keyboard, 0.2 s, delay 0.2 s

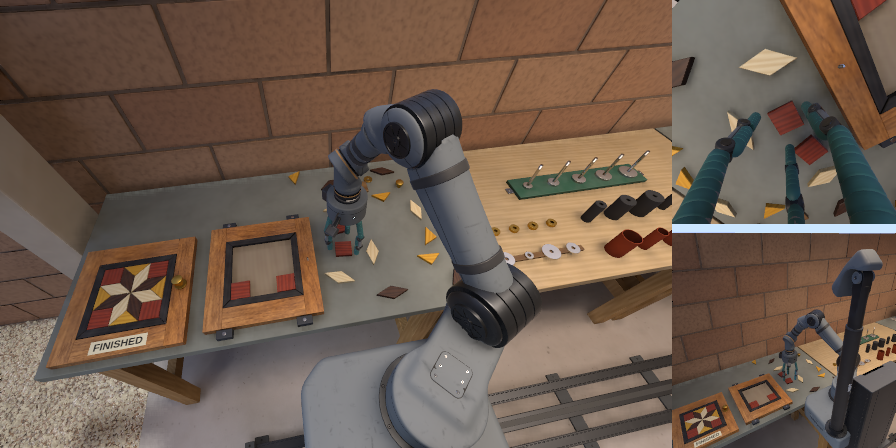R 25 725 499, -1 100 -1, -95 -1 -32, 73. Base. Head -10 52. Camera 770, 0 79 62, 100 0 0

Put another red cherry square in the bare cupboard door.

> d1 f11 s1
